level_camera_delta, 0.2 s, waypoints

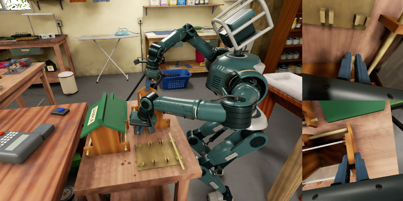R -33 402 828, -26 97 -4, -16 0 99, 12. L -74 523 605, -31 93 21, -95 -28 -16, 9. Base. Camera 560, -1 50 87, 100 2 0

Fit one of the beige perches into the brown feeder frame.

R500500500500500499488 L500500515500500499492 B500501500
